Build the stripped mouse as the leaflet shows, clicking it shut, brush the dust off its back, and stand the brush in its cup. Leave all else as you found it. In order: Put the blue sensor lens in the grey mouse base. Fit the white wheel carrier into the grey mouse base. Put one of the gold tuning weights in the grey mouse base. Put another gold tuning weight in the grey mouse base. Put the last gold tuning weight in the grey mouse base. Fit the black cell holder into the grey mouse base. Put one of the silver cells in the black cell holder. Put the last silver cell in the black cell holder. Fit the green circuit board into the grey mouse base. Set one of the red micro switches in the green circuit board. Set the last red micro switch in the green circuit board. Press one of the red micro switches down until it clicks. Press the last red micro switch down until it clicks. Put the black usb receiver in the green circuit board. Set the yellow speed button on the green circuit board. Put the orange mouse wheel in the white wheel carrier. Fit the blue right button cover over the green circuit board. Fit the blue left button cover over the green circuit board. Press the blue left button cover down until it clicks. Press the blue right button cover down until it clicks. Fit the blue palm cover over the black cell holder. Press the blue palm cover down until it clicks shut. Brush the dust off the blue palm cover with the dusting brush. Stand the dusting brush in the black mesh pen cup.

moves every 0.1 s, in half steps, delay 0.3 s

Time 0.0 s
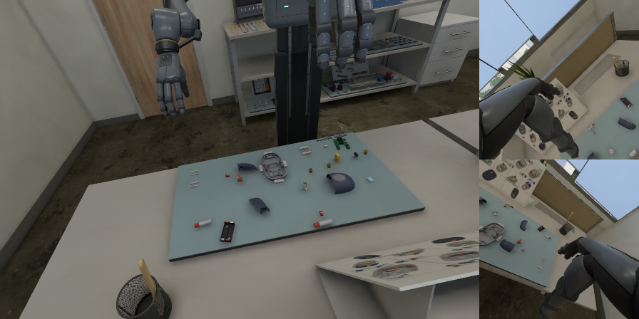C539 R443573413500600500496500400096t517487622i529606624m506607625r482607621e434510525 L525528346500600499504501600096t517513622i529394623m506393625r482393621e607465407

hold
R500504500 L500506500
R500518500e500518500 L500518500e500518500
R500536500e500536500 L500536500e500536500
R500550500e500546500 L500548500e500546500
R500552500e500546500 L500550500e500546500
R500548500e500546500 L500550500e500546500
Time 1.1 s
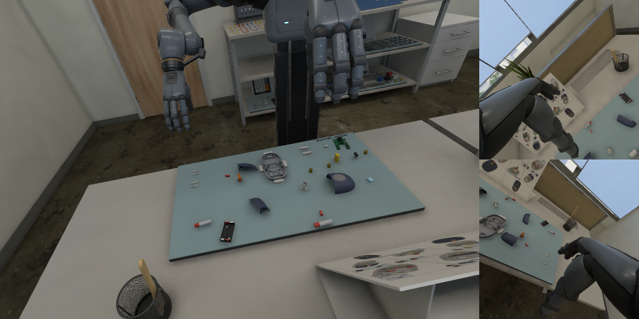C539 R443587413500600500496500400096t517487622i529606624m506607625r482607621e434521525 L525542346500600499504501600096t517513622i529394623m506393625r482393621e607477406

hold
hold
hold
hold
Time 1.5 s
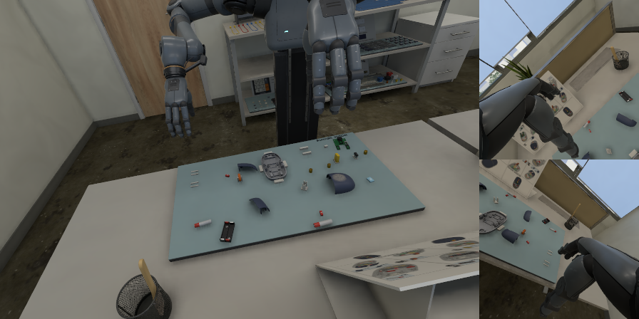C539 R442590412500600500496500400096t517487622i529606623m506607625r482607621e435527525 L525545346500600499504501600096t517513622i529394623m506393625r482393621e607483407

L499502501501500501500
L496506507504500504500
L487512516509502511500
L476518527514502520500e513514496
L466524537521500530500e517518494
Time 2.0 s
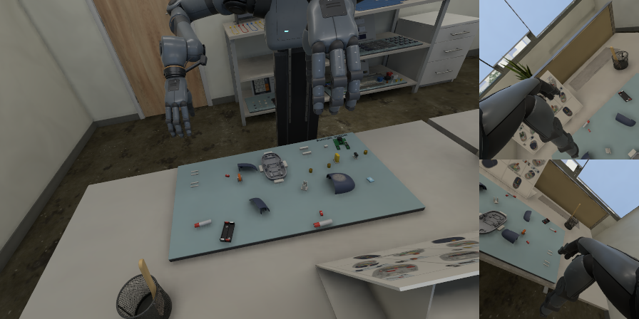C539 R443590412500600500496500400096t517487622i529606623m506607625r482607621e435527525 L525546346500600500504500600096t517513622i529394623m506393625r482393621e607483407

L456524547527500538500e523526491
L448518555534498548500e527534490
L445508561541494555500e534540491
L444494563547490561500e540546491
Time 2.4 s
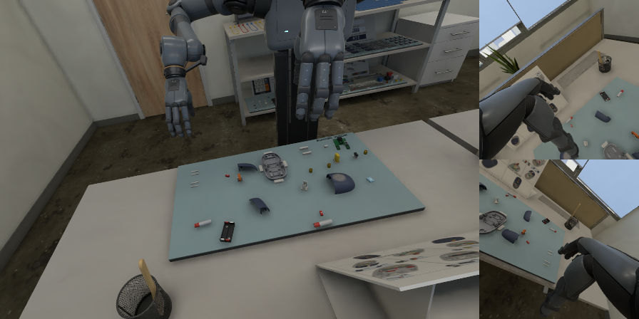C539 R443590413500600500496500400096t517487622i529606624m506607625r482607621e435527525 L518550353483598512506488599096t517513622i529394623m506393625r482393621e610486406

L445476555551482568500e544550493
L452458543557474573500e547556495
L463442523563466576500e551562500
L480432497567458577500e552564504
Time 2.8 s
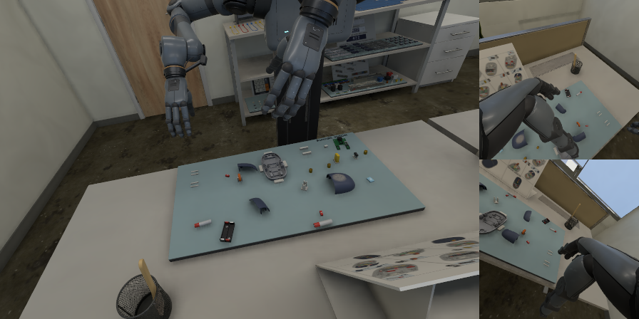C539 R443590413500600500496500400096t517487622i529606623m506607625r482607621e435527525 L505550367445575537511463592096t517513622i529394623m506393625r482393621e616494404

L504428467571448579500e555568510
L534438435575438574500e561568515
L564460406580430570500e560570522
L594492388585424565500
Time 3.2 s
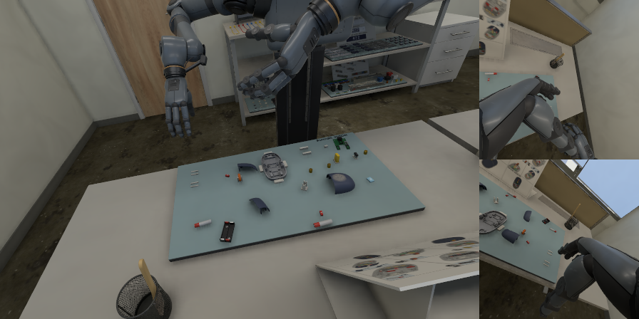C539 R443590413500600500496500400096t517487622i529606624m506607625r482607621e435527525 L497535370408514537519433571096t517513622i529394623m506393625r482393621e626505403

L621536380589418557500e557568534
L644578389589414549500e558564541
L662626410592412538500e553560544
L667650442595414535500e550550546
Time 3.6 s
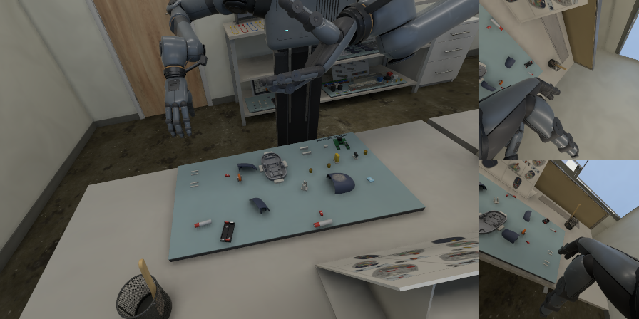C539 R443590412500600500496500400096t517487622i529606623m506607625r482607621e435527525 L513527347411460477530412536096t517513622i529394623m506393625r482393621e638519408

L651654475602420539500e541542544
L619634499605426553500e530532535
L586610518602428564500e521522527
L562592531595430566500e516518521
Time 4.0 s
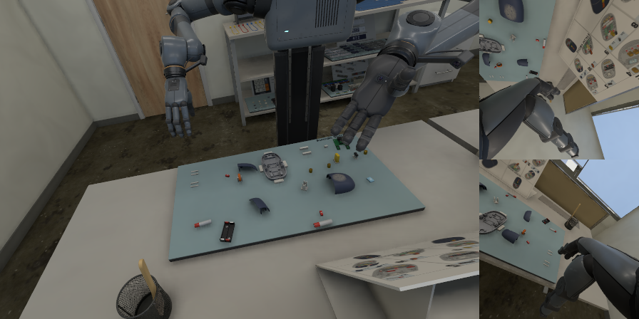C539 R443590413500600500496500400096t517487622i529606623m506607625r482607621e435527525 L548554329459481411547412498096t517513622i529394623m506393625r482393621e650530417

L546578542588432562500e516510518
L533568552585436556500e514506517
L524556558580440550500
L515546559574444545500
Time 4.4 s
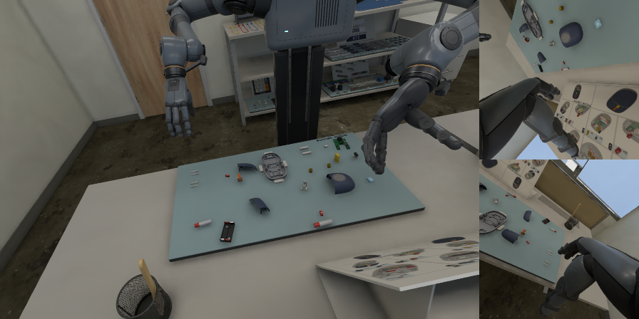C539 R442590412500600500496500400096t517487622i529606623m506607625r482607621e434527525 L568579333503542409587455482096t517513622i529394623m506393625r482393621e655536424

L507536558568450539500
L502526555561456532500
L499518550552462527500
L497512542544468521500
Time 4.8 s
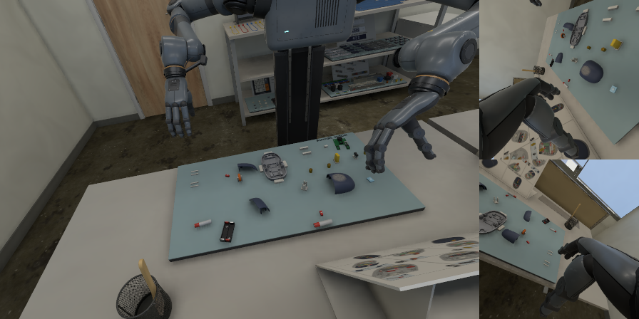C539 R443590413500600500496500400096t517487622i529606623m506607625r482607621e435527525 L572593347510587451599494510096t517513622i529394623m506393625r482393621e658538428

L497508534537474517500
L497506525528482511500
L499502516518488507500
L499500507510494504500
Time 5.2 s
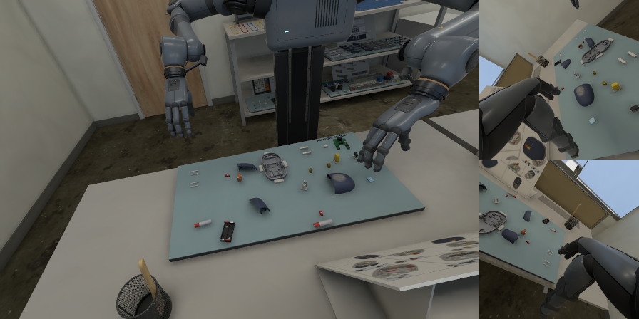C539 R443590413500600500496500400096t517487622i529606623m506607625r482607621e435527525 L571597358500599487593505536096t517513622i529394623m506393625r482393621e660540431

hold
hold
L500500500
Lm500504500
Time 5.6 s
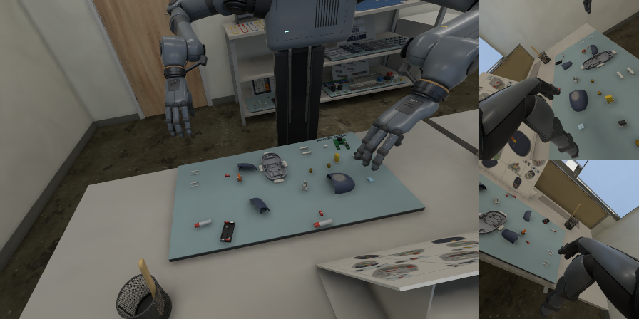C539 R443590413500600500496500400096t517487622i529606623m506607625r482607621e434527525 L571597362495600499590505544096t517513622i529394623m506393625r482393621e661540432

Lm500524498r501516502
Lm500550481r504543493
Li500501500m500556457r505562466
Lm500537457r503549447
Lm500515472r501524454
hold
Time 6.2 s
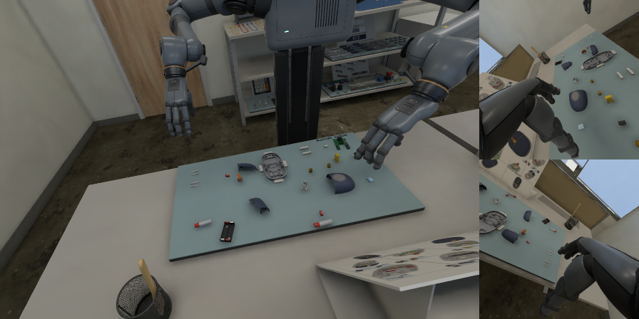C539 R443590413500600500496500400096t517487622i529606623m506607625r482607621e435527525 L571597362495600499590505544090t517513622i529394623m506418621r484411622e660540432

Lm500501494r500500492
Lt500499500i500504501
L500518500t500493502i499512502r500500499
L500540497t500488502i499516499
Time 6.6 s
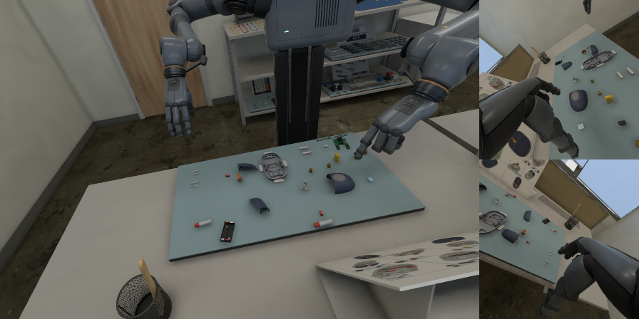C539 R443590413500600500496500400096t517487622i529606623m506607625r482607621e435527525 L571597362495600499590505544071t517513622i529395624m506456579r487460569e660540432

L500562497497500500500t500486501i499514496
L499576496i499511490e487530501
L500580497497500500500t500494500i499511486e486530500
L499572499i499511489
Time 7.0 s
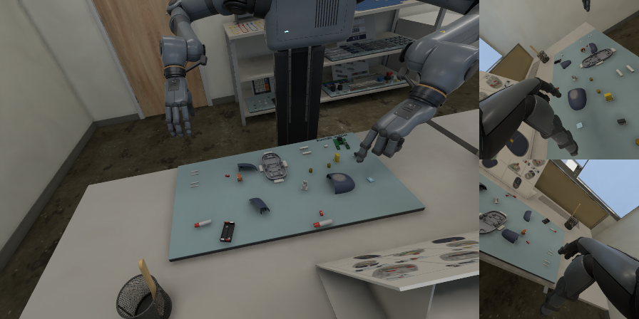C539 R443590413500600500496500400096t517487622i529606623m506607625r482607621e435527525 L571601362496600499590504544060t517508623i528406625m506456575r487460567e660542432

L500554500t500499496i499510493
L501534501t500494492i499510498
L500518500t500488484i499505499
L500514500t500486486i499505500
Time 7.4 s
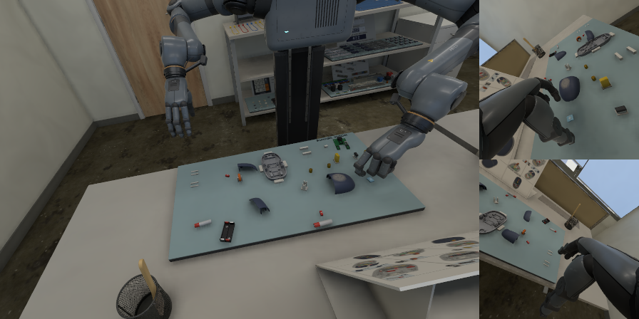C539 R443590412500600500496500400096t517487622i529606623m506607625r482607621e435528525 L571617361495600497590505544041t517497624i527423611m506456575r487460567e657549432

L499508499t500489490i500504500
L500502500t500490497
Lt500489499
Lt501496499i500504498m500500499r500500499
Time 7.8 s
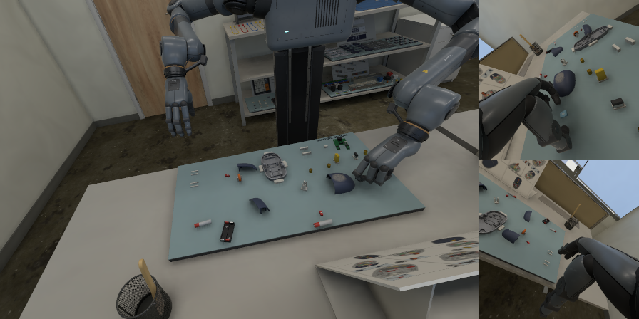C539 R443590413500600500496500400096t517487622i529606623m506607625r482607621e435528525 L571623361496600497590505544026t517486611i526431609m506456575r487460567e655551432

Lt500503500i500501500m500501500r500501500
Lt500499500m500500501r500500501
Lm500500501r500500501
hold
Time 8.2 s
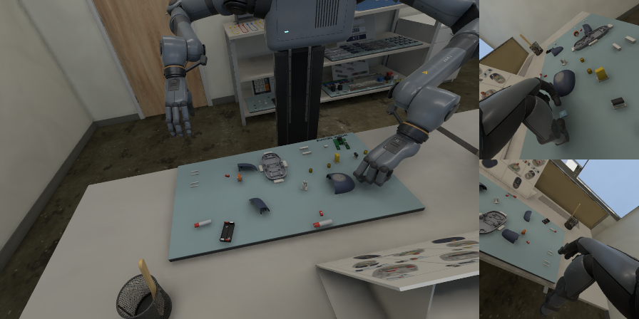C539 R443590413500600500496500400096t517487622i529606623m506607625r482607621e435528525 L571623361496600497590505544013t517475607i526435608m506456575r487460567e655551432

L500500500t500497499i500503499m500500499r500500499
L500506500t501489496i499511495m500500497r500500497
L499510501t500499500i500499500m500500499r500500499
L499510501m500500501r500500501
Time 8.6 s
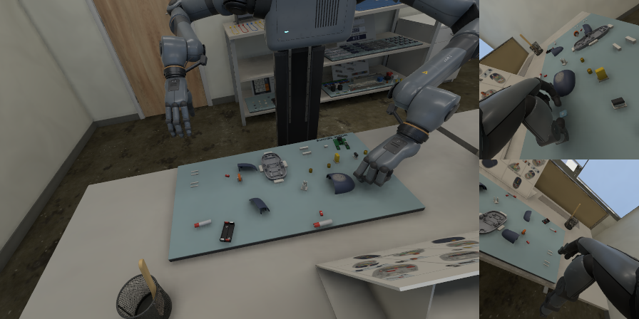C539 R443590413500600500496500400096t517487622i529606623m506607625r482607621e435528525 L571623361496600497590505544012t517474607i526436609m506456575r487460567e655551432

L499506501
Lr500500501
L500502500
hold
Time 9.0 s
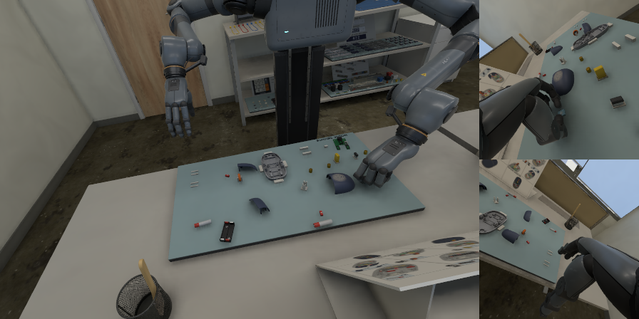C539 R443590412500600500496500400096t517487622i529606623m506607625r482607621e435528525 L571624361496600497590505544007t518470606i525438608m506456574r487460566e655552432

hold
Lt500498500i500502500
Lt500496500i500504500
Li500504500
Lt500496500i500504500
Li500504500
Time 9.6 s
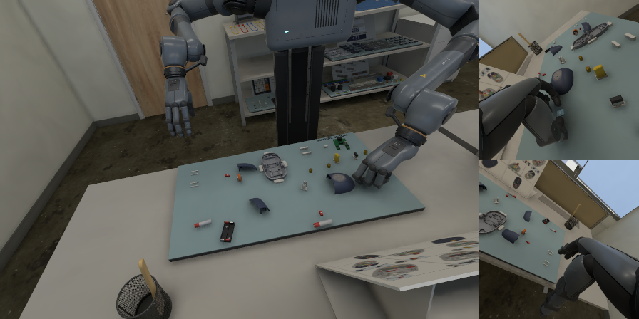C539 R443590413500600500496500400096t517487622i529606623m506607625r482607621e435528525 L570625361496600497590505544009t517472607i526436609m506456575r487460567e655552432

Li500504500
Lt500498500i500505500
Lt500497500i500505500
Lt500497500i500505500
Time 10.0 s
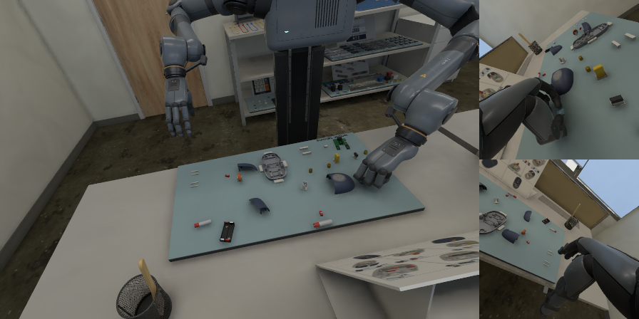C539 R443590413500600500496500400096t517487622i529606624m506607625r482607621e435528525 L570625361496600497590505544003t518468607i525441609m506456575r487460567e655552432

Lt500500499i500501499
Lt501497498i500503497m500500497r500500497
hold
L500500500t501495499i500504498m500500497r500500497
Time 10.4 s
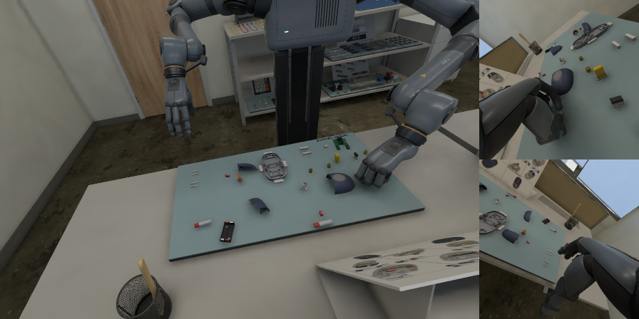C539 R443590413500600500496500400096t517487622i529606623m506607625r482607621e435528525 L570625361495600497590505544000t517467608i525445610m506456575r487460567e655552432

L500494500m500500497r500500497
L499486501m500500497r500500497
L493474504500506500500m500500497r500500497
L483468509500514500500
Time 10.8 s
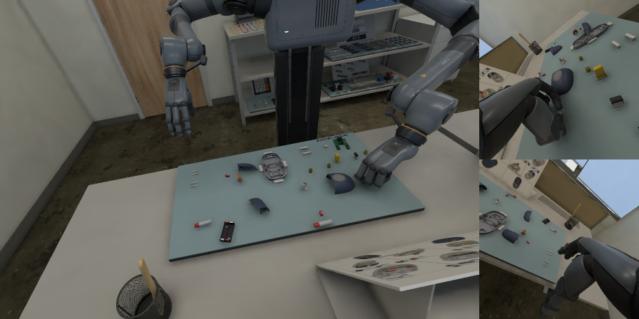C539 R443590413500600500496500400096t517487622i529606623m506607625r482607621e435528525 L570625361496600497590505544000t517467607i525444609m506456572r487460564e655552432

L465466513500528500500m500500497r500499498
L449468520501538499500
L439474524501546499500
R500500500 L435480526500548500500m500499498r500499498
